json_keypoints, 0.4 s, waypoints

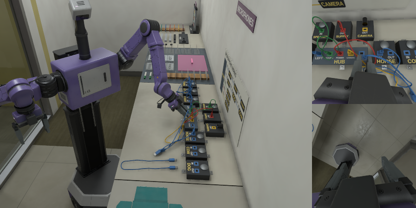R 345 -429 290, 0 0 -100, 0 -100 0, 94. L 530 319 133, 47 46 -76, 55 -82 -15, 15. Base. Camera 1265 -613 951, -61 58 -54, 69 72 0
{"right": {"points": [345.2, -428.9, 410.0, 345.4, -371.8, 290.0, 345.5, -485.8, 289.9]}, "left": {"points": [474.1, 264.4, 224.2, 539.7, 304.8, 130.6, 520.5, 333.3, 135.9]}, "base": [0.0, 0.0, 0.000]}

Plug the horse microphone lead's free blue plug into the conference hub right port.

{"right": {"points": [345.9, -428.6, 409.9, 346.0, -371.7, 289.9, 346.1, -485.7, 289.9]}, "left": {"points": [489.2, 300.8, 177.7, 552.6, 345.9, 85.8, 539.1, 360.7, 85.9]}}
